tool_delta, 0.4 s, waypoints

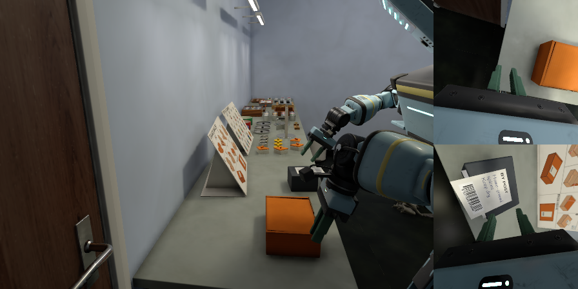R 389 426 1278, -56 82 5, -82 -57 7, 44. L 215 392 614, -34 94 6, 17 0 99, 19. Base. Camera 552, -1 27 96, 100 4 0

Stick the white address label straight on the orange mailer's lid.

R503498495499500500500 L496497497500501500500 B436541500
